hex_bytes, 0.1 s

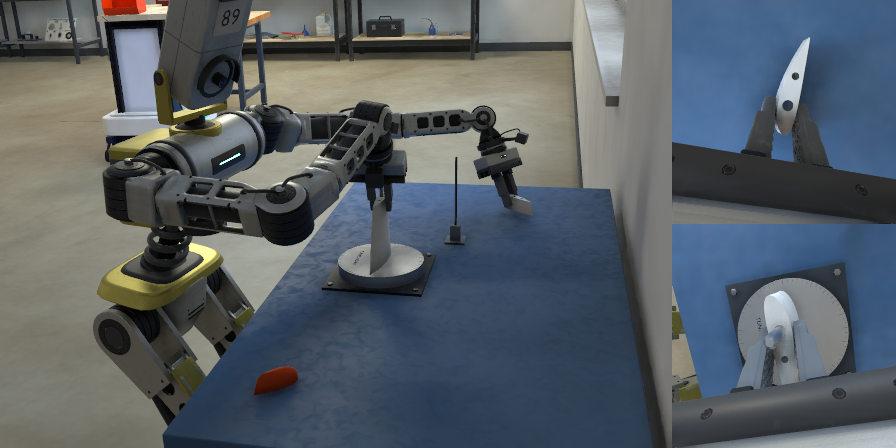R 64 536 1508, 7 93 35, 98 0 -21, 20. L 391 649 1806, 28 89 -36, -79 0 -61, 17. Base. Camera 681, -2 36 93, 100 5 0

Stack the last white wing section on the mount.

800800800800800800FFF83880278B800800800FFF800800800
